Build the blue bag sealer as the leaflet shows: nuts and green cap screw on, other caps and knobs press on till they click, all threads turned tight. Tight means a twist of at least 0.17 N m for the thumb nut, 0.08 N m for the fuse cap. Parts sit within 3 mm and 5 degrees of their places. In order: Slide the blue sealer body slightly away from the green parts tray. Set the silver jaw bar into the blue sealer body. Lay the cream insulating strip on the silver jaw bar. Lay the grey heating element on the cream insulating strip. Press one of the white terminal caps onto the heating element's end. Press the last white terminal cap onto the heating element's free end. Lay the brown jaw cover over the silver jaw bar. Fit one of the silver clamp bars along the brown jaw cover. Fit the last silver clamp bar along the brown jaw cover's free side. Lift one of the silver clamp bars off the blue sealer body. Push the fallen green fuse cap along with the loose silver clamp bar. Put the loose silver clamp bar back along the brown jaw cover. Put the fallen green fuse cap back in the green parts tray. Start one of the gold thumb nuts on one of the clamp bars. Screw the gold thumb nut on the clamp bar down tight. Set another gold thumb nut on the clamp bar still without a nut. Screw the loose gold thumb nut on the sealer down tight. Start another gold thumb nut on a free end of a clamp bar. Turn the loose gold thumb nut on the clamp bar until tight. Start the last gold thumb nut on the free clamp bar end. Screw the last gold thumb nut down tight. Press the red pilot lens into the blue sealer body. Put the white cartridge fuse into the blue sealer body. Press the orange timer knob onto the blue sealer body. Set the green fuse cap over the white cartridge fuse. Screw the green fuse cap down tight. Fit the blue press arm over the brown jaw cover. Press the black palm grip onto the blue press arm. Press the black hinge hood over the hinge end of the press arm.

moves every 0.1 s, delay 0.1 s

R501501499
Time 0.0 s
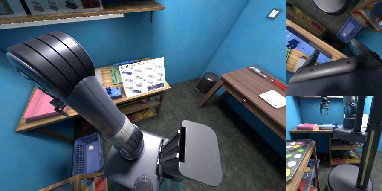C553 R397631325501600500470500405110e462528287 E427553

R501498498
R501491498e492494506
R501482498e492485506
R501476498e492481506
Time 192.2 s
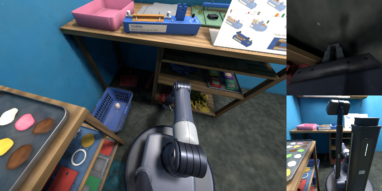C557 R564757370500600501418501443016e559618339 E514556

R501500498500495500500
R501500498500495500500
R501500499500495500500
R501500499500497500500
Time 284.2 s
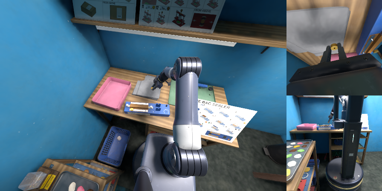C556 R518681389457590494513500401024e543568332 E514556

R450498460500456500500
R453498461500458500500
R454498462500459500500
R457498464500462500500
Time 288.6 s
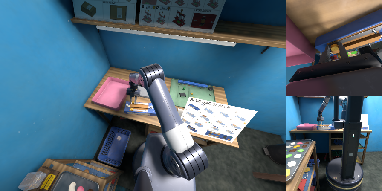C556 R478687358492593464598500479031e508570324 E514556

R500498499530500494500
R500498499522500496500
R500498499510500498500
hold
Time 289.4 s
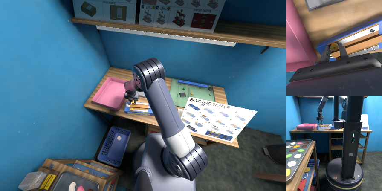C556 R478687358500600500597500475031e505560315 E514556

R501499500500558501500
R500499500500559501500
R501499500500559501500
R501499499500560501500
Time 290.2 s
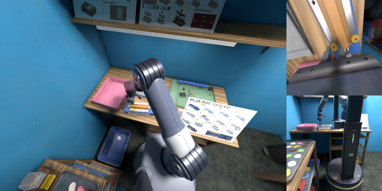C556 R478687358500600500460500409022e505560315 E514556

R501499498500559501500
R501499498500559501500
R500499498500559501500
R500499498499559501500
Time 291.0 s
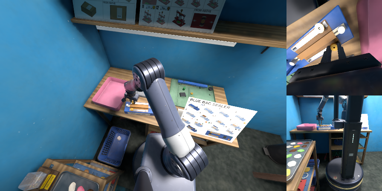C556 R478687358501600500418501557022e505560315 E514556

R499499498500559501500
R499499498500559502500
R499499499500559502500
R499499499500559501500
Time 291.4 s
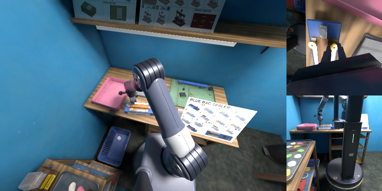C556 R478687358500600500492500600022e505560315 E514556

R499499499500559501500
R499499499501555501500
R499499499501535501500
R499499499500513501500
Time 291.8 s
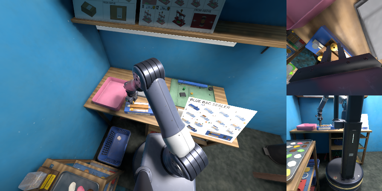C556 R478687358500600500567500574022e505560315 E514556

hold
hold
R499499500500475500510
R499499500501450500508
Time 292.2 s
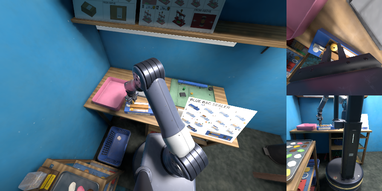C556 R478687358500600500568500573022e505560315 E514556

R500499499500439501500
R501499499500439500500
R501499499500440500500
R500499499500440500500
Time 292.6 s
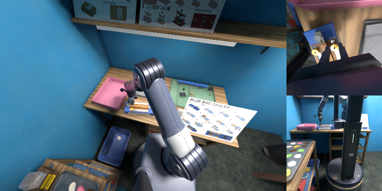C556 R478687358500600500486500599030e505560315 E514556

R501499499500440500500
R501499500500440500500
R501499500500439500500
R500500499501440500500
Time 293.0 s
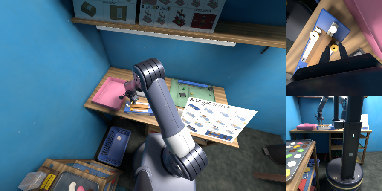C556 R478687358500600500414500551030e505560315 E514556

R500500499501440500500
R501499499500439500500
R501499499500440499500
R501499499500440499500
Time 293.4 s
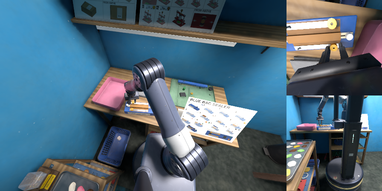C556 R478687358500600500406500465030e505560315 E514556

R500499499500440500500
R501499500500440500500
R501499500501440500500
R501499499501440500500
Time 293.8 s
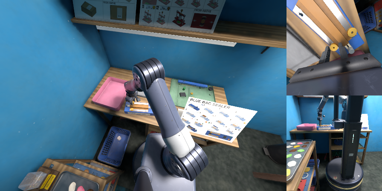C556 R478687358500600500469500405030e505560315 E514556

R501499499500440500500
R501500499500440499500
R501500499500440499500
R500499499500440500500
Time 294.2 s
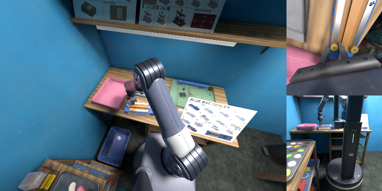C556 R478687358500600500555500417030e505560315 E514556

R500499499501440500500
R501499500501440500500
R501499499500440500500
R501499499500445500500
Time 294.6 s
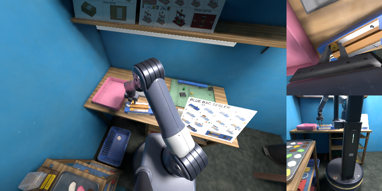C556 R478687358500600500600500492030e505560315 E514556

R500499499500465500500
R500499499500487500500
hold
hold
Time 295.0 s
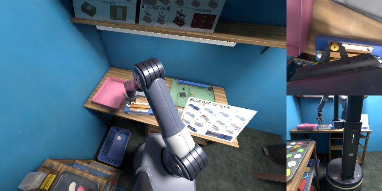C556 R478687358500600500594500533030e505560315 E514556

R501500500500525500470
R501499500500550500500
R501499499500560500500
R500499499500561501500
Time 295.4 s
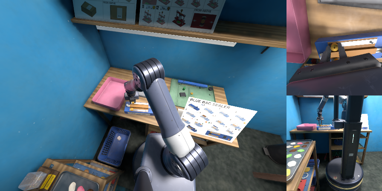C556 R478687358500600500599500487023e505560315 E514556

R500499499500561501500
R500499499500560501500
R500499499500560501500
R500499499500560500500
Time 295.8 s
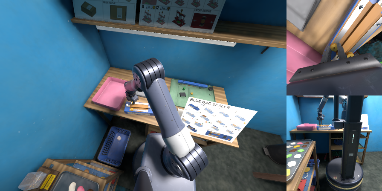C556 R478687358500600500551500414022e505560315 E514556

R500499499500560500500
R500499499500560501500
R500498499500560501500
R500498499500561501500
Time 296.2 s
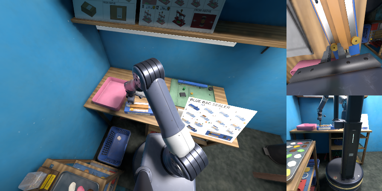C556 R478687358500600500465500406022e505560315 E514556

R500498499500561501500
R500498499500561501500
R500498499500560501500
R500498499500560501500
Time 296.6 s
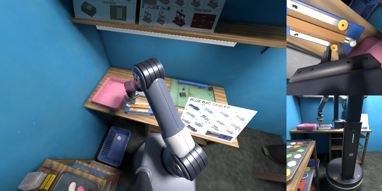C556 R478687358501600499405500469022e505560315 E514556

R500498499500561501500
R500498499500561501500
R500498499501560501500
R500498499501560501500
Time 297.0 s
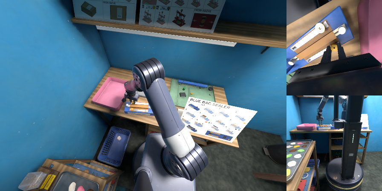C556 R478687358500600499417501555022e505560315 E514556

R500498499500560501500
R500498499500560501500
R500498499500560501500
R500498499501560501500
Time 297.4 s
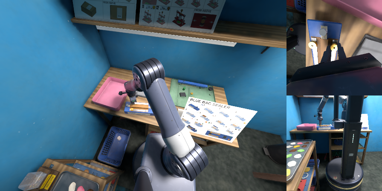C556 R478687358500600499491501600022e505560315 E514556

R500498499501560501500
R500498499500556500500
R500498499500536500500
hold
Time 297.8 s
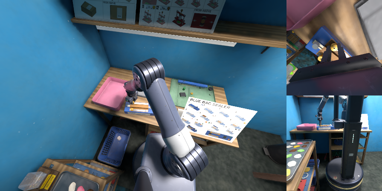C556 R478687358500600499567500574022e505560315 E514556

hold
R500498499501500500500
hold
hold
R500498499501475500510
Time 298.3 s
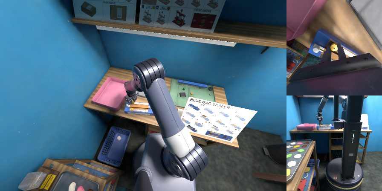C556 R478687358500600499571500570022e505560315 E514556

R500498499501450500508
R500498499501439500500
R501499499500439500500
R501500499500440500500
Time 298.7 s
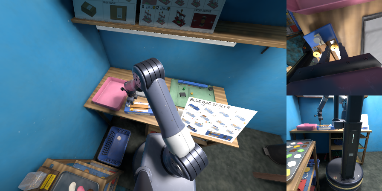C556 R478687358500600500498500600030e505560315 E514556

R501500499500440500500
R501499499500440500500
R501499499501440500500
R501499500501440500500
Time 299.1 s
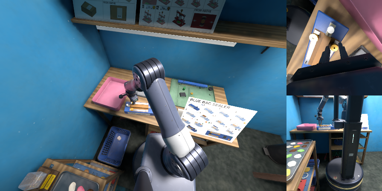C556 R478687358500600500420500561030e505560315 E514556

R501499499500440499500
R501500499500440499500
R500500499500440500500
R501499499500440500500
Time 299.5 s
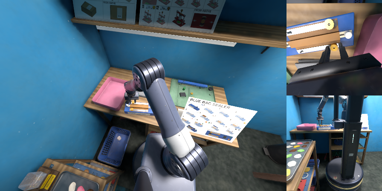C556 R478687358500600500403500476030e505560315 E514556

R501499500500440500500
R501499500500440500500
R500499499500440500500
R500499499501439500500
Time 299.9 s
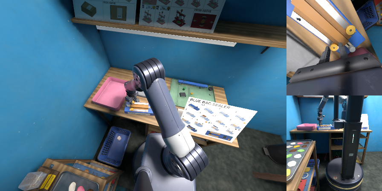C556 R478687358500600499458499409030e505560315 E514556

R501499499501439500500
R501499499501440499500
R501499499500440499500
R500499499500440500500
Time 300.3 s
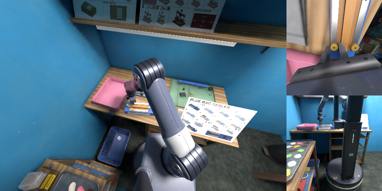C556 R478687358500600500545500411030e505560315 E514556

R501500500500440500500
R501500500501439500500
R501499499501440500500
R501499499500440500500
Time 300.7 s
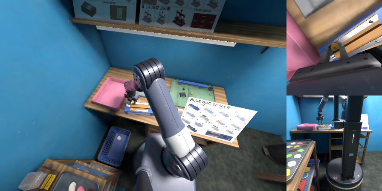C556 R478687358500600500598500480030e505560315 E514556

R501499499500444499500
R500499499500465500500
R500499499500487500500
R501499499500498500500
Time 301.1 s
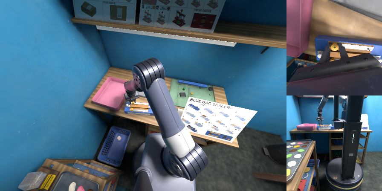C556 R478687358500600500594500533030e505560315 E514556

hold
R501499500500504500470
R501500500500525500500
R500500499500548501500
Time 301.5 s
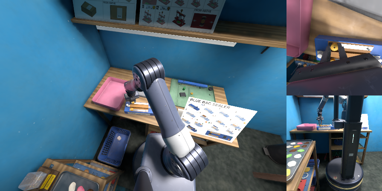C556 R478687358500600500598500519024e505560315 E514556

R500500499501558501500
R500500499500560500500
R500499499500560501500
R500499499500561501500
